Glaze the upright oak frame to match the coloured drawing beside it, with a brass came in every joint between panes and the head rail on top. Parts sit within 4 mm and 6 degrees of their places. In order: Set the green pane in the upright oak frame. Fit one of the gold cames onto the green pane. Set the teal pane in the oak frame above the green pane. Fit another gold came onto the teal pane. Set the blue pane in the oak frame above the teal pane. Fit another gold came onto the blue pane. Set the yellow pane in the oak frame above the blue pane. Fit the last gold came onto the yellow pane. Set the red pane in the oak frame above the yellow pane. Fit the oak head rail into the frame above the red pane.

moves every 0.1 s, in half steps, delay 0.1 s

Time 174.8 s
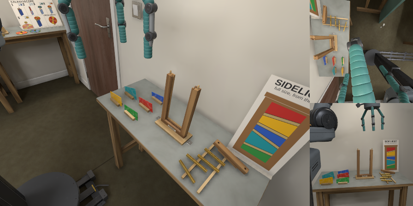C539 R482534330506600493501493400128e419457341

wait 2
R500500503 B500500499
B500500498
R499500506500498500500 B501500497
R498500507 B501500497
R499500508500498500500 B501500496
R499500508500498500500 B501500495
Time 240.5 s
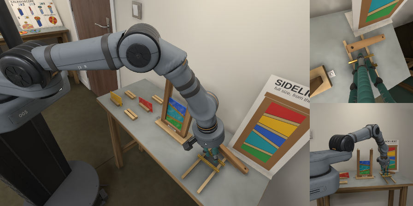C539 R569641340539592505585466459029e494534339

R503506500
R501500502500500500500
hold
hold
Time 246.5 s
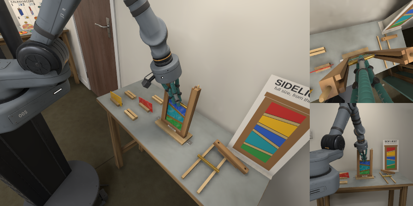C539 R529603378536593507589468467014e462492366

R502500503484500515500
R502500503483500518500
R502500503484500515500
R501500502490500507500
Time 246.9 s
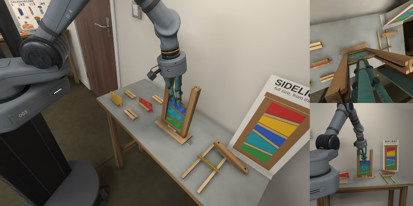C539 R530603379524597495592476470014e465495374

R500500500498500501515
hold
hold
hold
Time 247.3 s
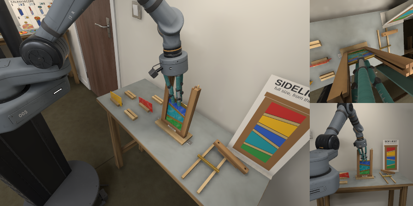C539 R530603379522597493593477471026e466497376

hold
R500500500
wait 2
R498498501
R497490502
R496480501
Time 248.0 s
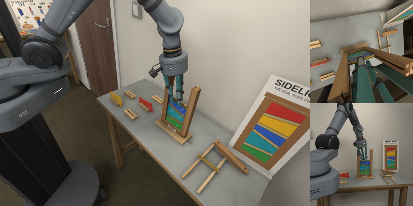C539 R530602379522597493593477471029e466497376

R496478501
R496482501
hold
hold
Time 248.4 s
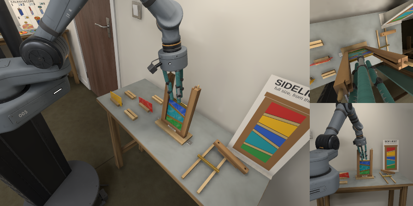C539 R529598379523597493593476471029e463495375

hold
R500500500
R495498496
R478492487
R453484481502500499500
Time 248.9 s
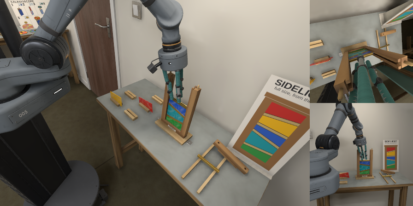C539 R528598379522597493593476471029e463494375

R425474487504500495500
R401468502507498492503
R392468529510498490500
R393474554514498492505
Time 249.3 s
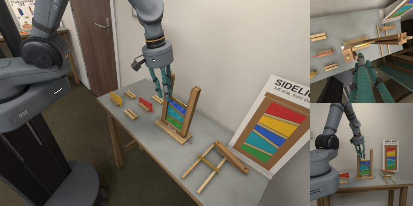C539 R513593377527596496592473471030e448486372

R401486575514498499500
R411500588514498505503e431492525
R418514597513498510500
R422526602512498513500
